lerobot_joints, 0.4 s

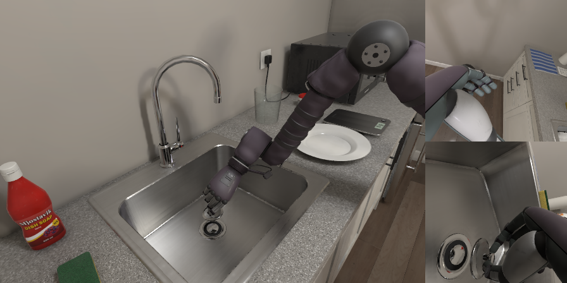R joints 62 30 -18 106 -86 -44 -8, 327 -770 833, 19 -48 -86, 94 34 2, 6, tips 15 26 139, 15 56 140, 7 38 66, -9 37 57, -23 35 52. L joints -34 -6 0 98 -7 55 70, 490 31 1352, -3 -79 -61, -90 -24 36, 114, tips 15 24 137, 21 -109 141, 4 -109 141, -13 -110 136, -28 -111 118. Torso joints 526. Camera 721 -345 1406, -61 -62 -50, -69 72 -6
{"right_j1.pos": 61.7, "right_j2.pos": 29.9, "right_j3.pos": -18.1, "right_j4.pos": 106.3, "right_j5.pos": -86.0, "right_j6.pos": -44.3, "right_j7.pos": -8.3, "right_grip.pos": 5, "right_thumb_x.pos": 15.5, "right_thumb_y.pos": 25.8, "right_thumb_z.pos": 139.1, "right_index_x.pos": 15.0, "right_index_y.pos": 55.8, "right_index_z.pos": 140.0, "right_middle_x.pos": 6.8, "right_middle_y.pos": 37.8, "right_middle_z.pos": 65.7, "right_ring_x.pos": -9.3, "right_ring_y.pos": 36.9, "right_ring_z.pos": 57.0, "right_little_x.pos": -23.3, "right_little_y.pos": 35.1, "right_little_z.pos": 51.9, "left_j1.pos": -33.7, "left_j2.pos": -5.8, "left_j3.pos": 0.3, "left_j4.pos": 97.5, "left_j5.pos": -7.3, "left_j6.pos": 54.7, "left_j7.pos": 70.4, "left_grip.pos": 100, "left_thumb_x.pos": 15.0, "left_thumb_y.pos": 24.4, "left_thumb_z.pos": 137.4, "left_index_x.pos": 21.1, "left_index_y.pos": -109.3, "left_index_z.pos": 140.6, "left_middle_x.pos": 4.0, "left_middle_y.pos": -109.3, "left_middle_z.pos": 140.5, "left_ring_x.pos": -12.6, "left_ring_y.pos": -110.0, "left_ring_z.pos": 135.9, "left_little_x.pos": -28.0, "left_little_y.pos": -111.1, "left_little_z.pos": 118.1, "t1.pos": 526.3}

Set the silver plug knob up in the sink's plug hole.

{"right_j1.pos": 62.7, "right_j2.pos": 36.0, "right_j3.pos": -16.9, "right_j4.pos": 104.1, "right_j5.pos": -80.7, "right_j6.pos": -44.7, "right_j7.pos": -13.8, "right_grip.pos": 0, "right_thumb_x.pos": 16.3, "right_thumb_y.pos": 36.3, "right_thumb_z.pos": 136.6, "right_index_x.pos": 16.5, "right_index_y.pos": 45.8, "right_index_z.pos": 136.4, "right_middle_x.pos": 6.9, "right_middle_y.pos": 37.1, "right_middle_z.pos": 66.1, "right_ring_x.pos": -9.2, "right_ring_y.pos": 36.2, "right_ring_z.pos": 57.5, "right_little_x.pos": -23.3, "right_little_y.pos": 35.0, "right_little_z.pos": 51.9, "left_j1.pos": -33.7, "left_j2.pos": -5.8, "left_j3.pos": 0.3, "left_j4.pos": 97.5, "left_j5.pos": -7.3, "left_j6.pos": 54.7, "left_j7.pos": 70.4, "left_grip.pos": 100, "left_thumb_x.pos": 15.0, "left_thumb_y.pos": 24.4, "left_thumb_z.pos": 137.4, "left_index_x.pos": 21.1, "left_index_y.pos": -109.3, "left_index_z.pos": 140.6, "left_middle_x.pos": 4.0, "left_middle_y.pos": -109.3, "left_middle_z.pos": 140.5, "left_ring_x.pos": -12.6, "left_ring_y.pos": -110.0, "left_ring_z.pos": 135.9, "left_little_x.pos": -28.0, "left_little_y.pos": -111.1, "left_little_z.pos": 118.1, "t1.pos": 526.3}
